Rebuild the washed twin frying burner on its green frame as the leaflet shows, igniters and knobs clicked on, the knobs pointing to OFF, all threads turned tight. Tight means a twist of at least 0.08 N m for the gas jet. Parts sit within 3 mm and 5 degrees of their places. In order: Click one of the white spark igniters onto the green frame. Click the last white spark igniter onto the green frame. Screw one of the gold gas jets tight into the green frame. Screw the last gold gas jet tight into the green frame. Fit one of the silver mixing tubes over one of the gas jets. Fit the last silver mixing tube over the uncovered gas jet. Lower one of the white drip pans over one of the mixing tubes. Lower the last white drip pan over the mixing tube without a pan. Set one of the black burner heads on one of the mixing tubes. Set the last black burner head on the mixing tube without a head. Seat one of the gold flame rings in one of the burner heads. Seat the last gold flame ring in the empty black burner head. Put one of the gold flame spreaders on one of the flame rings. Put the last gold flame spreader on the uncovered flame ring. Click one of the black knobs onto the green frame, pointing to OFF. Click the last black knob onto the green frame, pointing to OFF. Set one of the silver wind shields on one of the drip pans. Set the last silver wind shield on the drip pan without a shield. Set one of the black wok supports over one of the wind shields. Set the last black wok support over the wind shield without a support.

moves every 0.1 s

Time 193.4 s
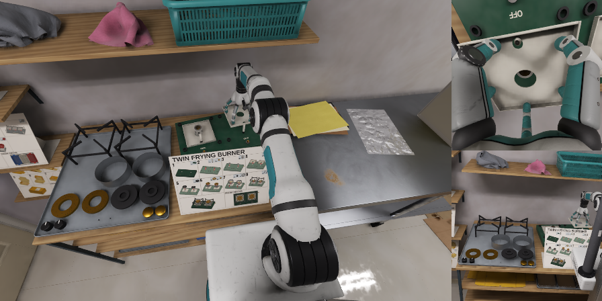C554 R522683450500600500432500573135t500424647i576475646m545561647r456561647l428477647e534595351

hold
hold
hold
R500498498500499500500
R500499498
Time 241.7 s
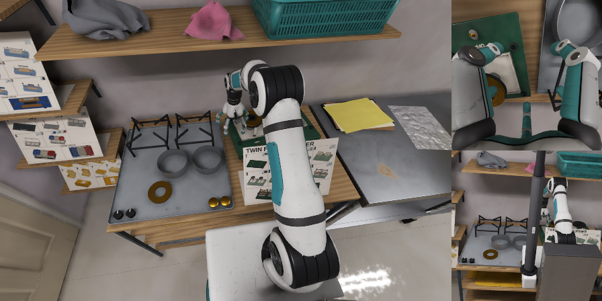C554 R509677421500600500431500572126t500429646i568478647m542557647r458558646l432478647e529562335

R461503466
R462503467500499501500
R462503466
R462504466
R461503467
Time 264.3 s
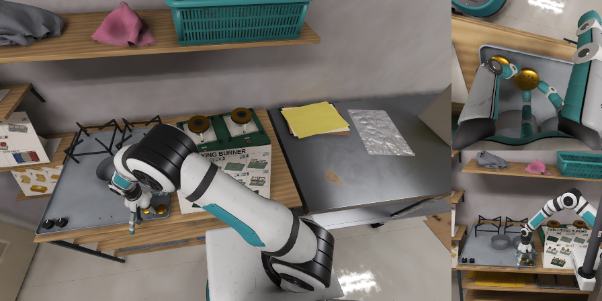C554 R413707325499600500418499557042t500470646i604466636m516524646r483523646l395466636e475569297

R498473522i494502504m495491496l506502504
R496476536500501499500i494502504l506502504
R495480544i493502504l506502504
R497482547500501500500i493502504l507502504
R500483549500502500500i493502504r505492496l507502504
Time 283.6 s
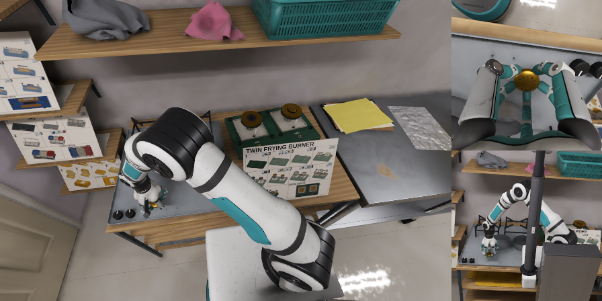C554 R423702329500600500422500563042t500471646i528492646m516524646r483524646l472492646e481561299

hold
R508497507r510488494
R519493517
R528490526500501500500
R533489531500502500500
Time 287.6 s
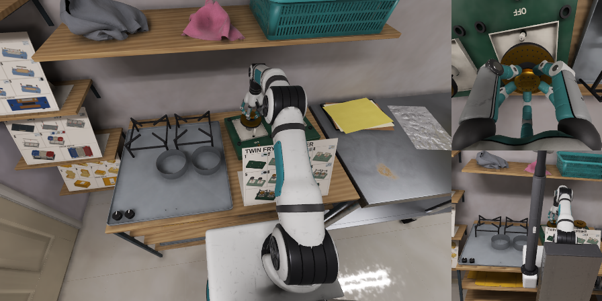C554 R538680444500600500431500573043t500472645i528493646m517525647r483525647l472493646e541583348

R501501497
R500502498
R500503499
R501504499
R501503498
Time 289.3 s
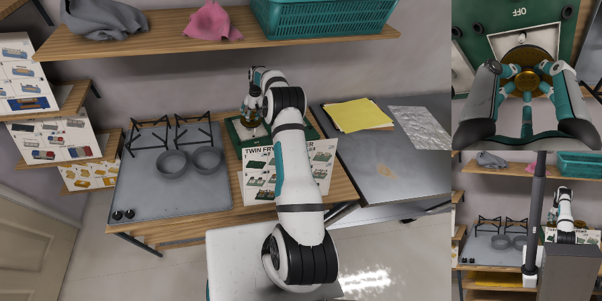C554 R538683444500600500431500573047t500470646i530492647m518526647r482526647l470492647e541584348

Rt500497500i503499500m502503500r498503500l497499500
Rt500496500m502504500r497504500l496499500
Rt500498500m502503500r498503500l497499500
R500497498t500501501i499499500m499498500r501497500l502498500
R500489498t500503499i494500498m497494498r503493498l506500498
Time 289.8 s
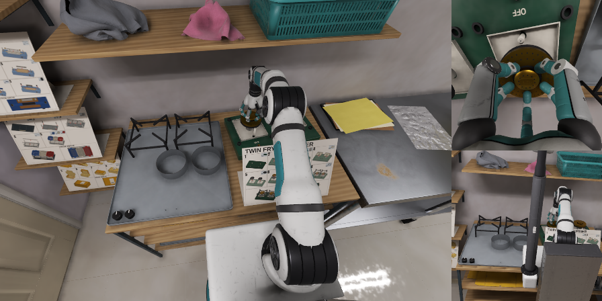C554 R538682444500600500431500573051t500468646i532491647m519528647r481528647l468491647e541583348

R497481496t500506498i488502496m493489496r507489496l512502496
R490478490t500510496i484504493m490486493r510486493l516505493
R482481483500501500500t500499501i503499501m502501501r499502501l498499501
R471489475m505506503
R462497468500502500500
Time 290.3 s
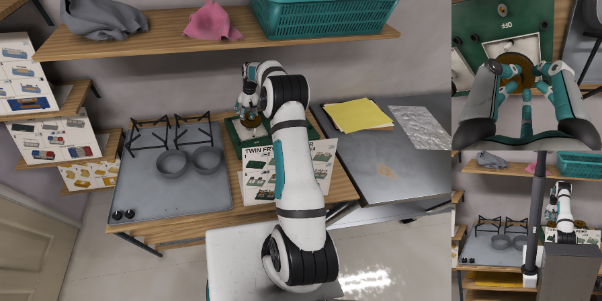C554 R527674435500600500432500573042t500470646i527491645m517523646r483523646l473491645e537572343

R459503465
R459505465499502500500
R460506466499502501500
R460506466500502501500
R460506465
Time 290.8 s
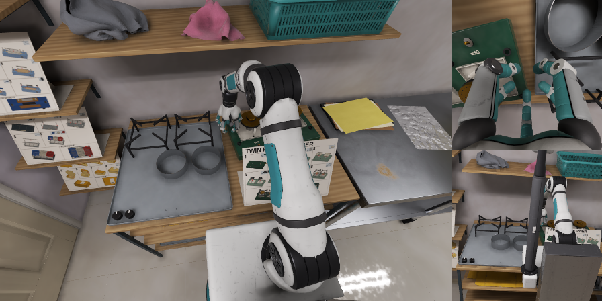C554 R504677417500600500435500576047t500469646i530490646m519526646r482525646l471490646e527560334

R460506465500501500500
R460506466500502500500
R460506466
R460507466499501501500
R460508466499502501500
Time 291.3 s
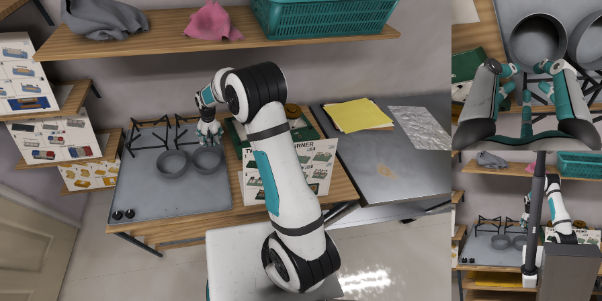C554 R480681398500600500437500578047t500469646i530490646m519526646r482525646l471490646e516556326

R460508466
R461508466500502500500
R461508466
R460509465500501501500
R460509466500502501500
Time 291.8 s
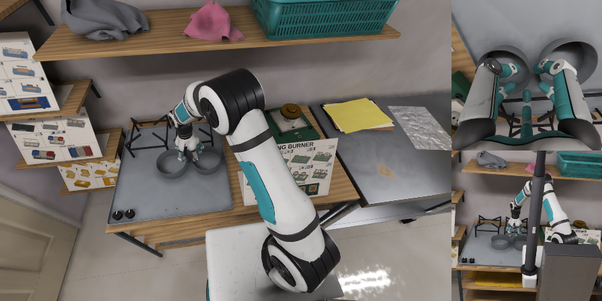C554 R457687380500600500440500580047t500469646i530490646m519526646r482525646l471490646e505556319

R461509466
R460509466500502501500
R460508466
R461508466499501501500
R461509466499502500500
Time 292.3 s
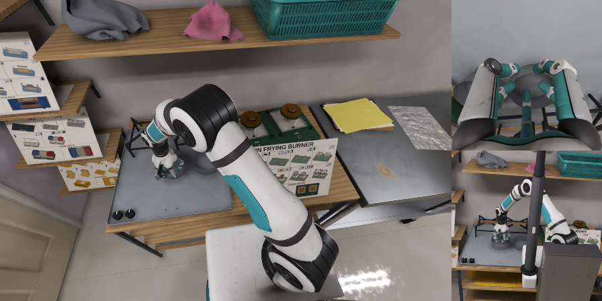C554 R435692361500600500443500582047t500469646i530490646m519526646r482525646l471490646e493559313

R460508466500502500500
R460508466500502501500
R460508466
R461509466500501501500
R461509466500502501500
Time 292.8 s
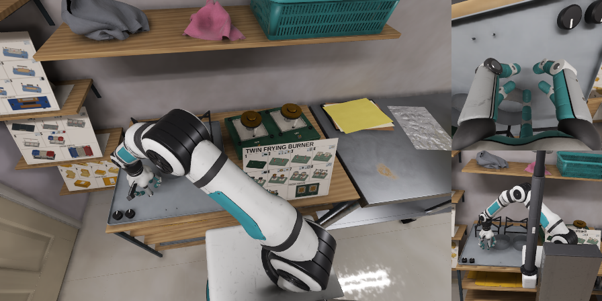C554 R412698343500600500446500584047t500469646i530490646m519526646r482525646l471490646e480567305

R461508466
R463507469500501501500
R468507472500502500500
R476505478
R484503485
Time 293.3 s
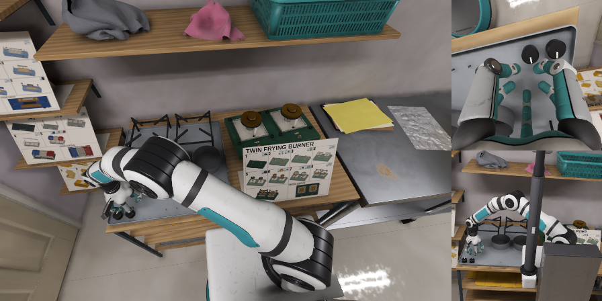C554 R394702328501600500448500585047t500469646i530490646m519526647r482525646l471490646e470577297

R493501492
hold
hold
hold
R500506492500498501500
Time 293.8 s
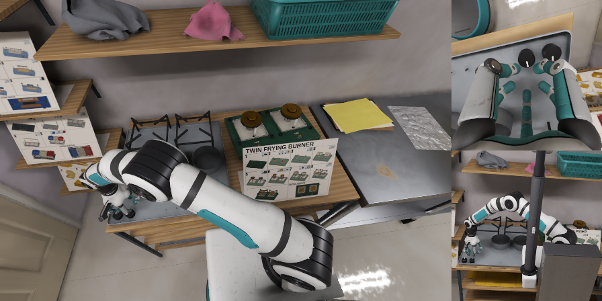C554 R393703327500600500448500585047t500469646i530490646m519526647r482525646l471490646e469578296

R500514486500496501500
R500519487500496500500
R501520491
R501516495
R502512498t500501500i499500500m499499500r501499500
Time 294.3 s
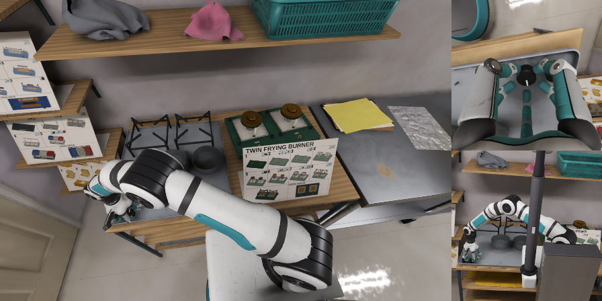C554 R392713322500600500444500583047t500469646i530490646m519526647r482525646l471490646e466584295

R501508500t500504500i496501500m497496500r502496500l503501500
R501505500
Rt500504500i496501500m497496500r503496500
R501499499t500504500i496501500m497496500r503496500l504501500
Rt500504500i496501500m497496500
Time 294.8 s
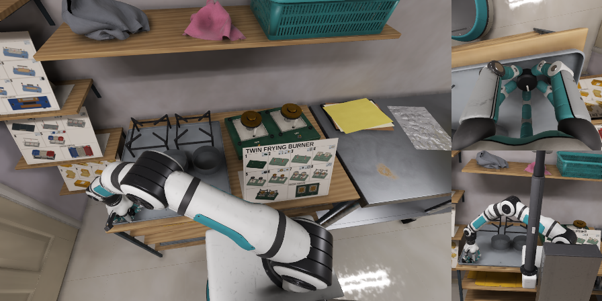C554 R392715322500600500444500583035t500474646i525492646m515521647r485520647l474492646e466586295

Rt500504500i496501500m497496500r503496500l503501500
Rt500499500i501500500m500500499r501500500l504501501
Ri501500500
Rt500506497i493502497m495493496r505494496l505502497
Rt500515494i481506491m488483491r511484490l516505491
Rt500520490i473509485m483477485r516477484l523508485
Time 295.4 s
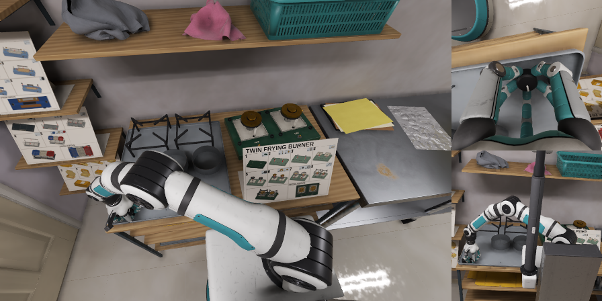C554 R392715322500600500444500583032t500476646i524492646m514519646r486519646l478493646e466586295

Rm484478485
Rt500519490l523508486
Ri474508485m484478484r517480485
Rr517479485
R501498499t500520489i473508484m483477483r517479484l524508485
R501492500i472508483m483476482r518478483
R502484500l525508484
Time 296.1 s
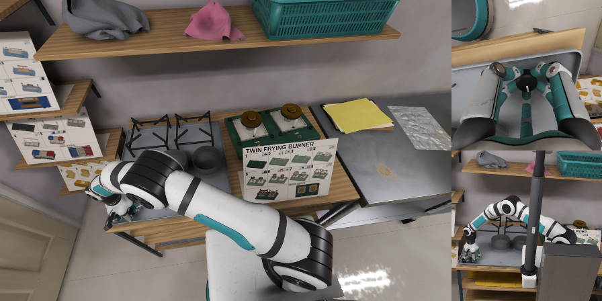C554 R392713322500600500444500583029t500477646i523493646m513518646r487518646l478493645e466585295

R506477502t500521488i472508482
R512474506500499500500
R523477515
R534484524
R540488530500499500500
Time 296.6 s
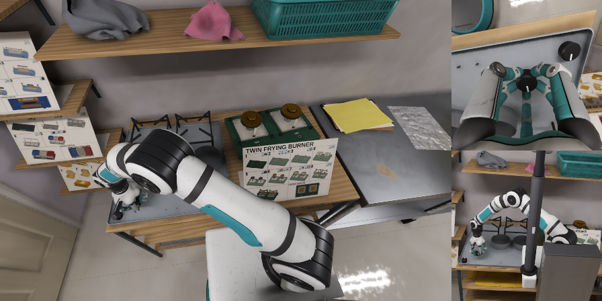C554 R404702331499600500443500582029t500477646i523493646m513518646r487518646l478493645e473573298

R541490532
R541491533500499499500
R541490533500499499500m482476481l525507485
R541490534
R541491534500499500500
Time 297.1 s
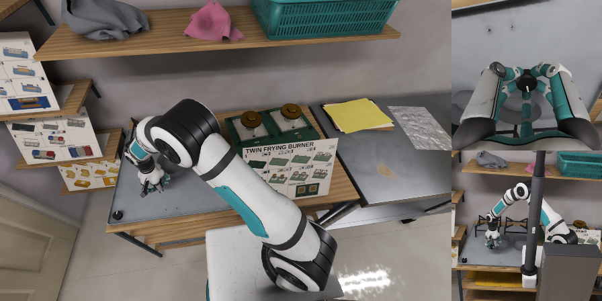C554 R426697350499600500442500581029t500477646i523493646m513518646r487518646l478493645e484563307

R540491534
R540492535501499499500
R541493535501498499500
R541495534
R541496534500499500500
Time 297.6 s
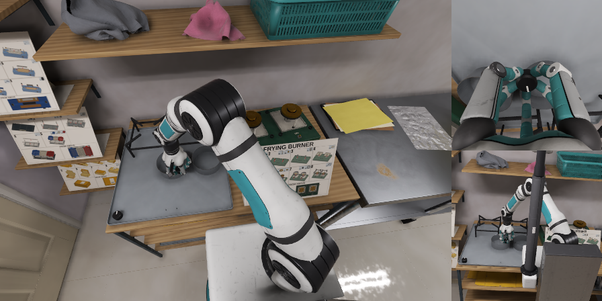C554 R448694369500600500439500580029t500477646i523493646m513518646r487518646l478493645e496559316

R541496534
R542496533
R543496532501499499500i471508482r519479483l524507486
R544497531501498499500
R545497529
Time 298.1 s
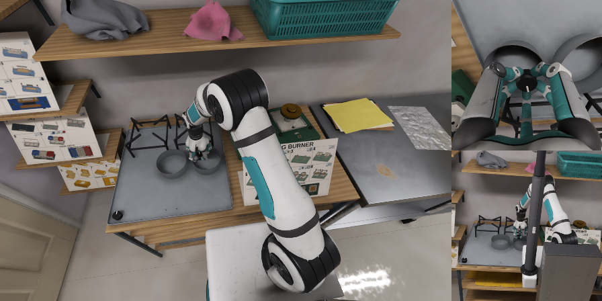C554 R472693388500600500438500578029t500477646i523493646m513518646r487518646l478493645e508558324

R546497528500499500500
R547496527500499500500
R548496524500499500500
R548497522
R549497520501499499500
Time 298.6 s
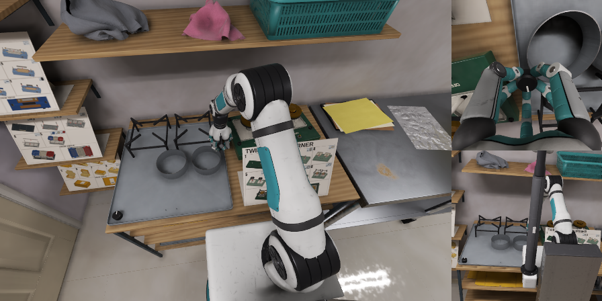C554 R498692402499600499436500577029t500477646i523493646m513518646r487518646l478493645e521559331

R551496518501498499500
R552496516t499521488m481476480l524506486
R553497513500499500500
R553497509
R553497507
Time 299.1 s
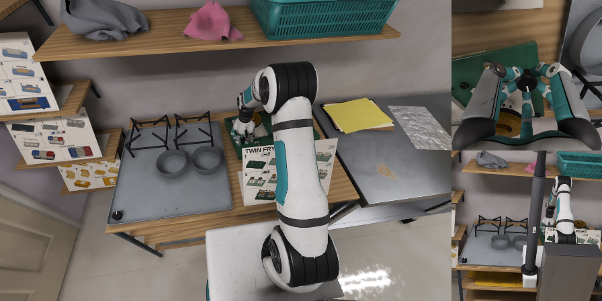C554 R527691409500600500434500576029t500477646i523493646m513518646r487518646l478493645e534559334

R551498504500499499500
R547501502
R536507500501499500500
R524512499
R513513499t499521488i471507482r520479483l523506487
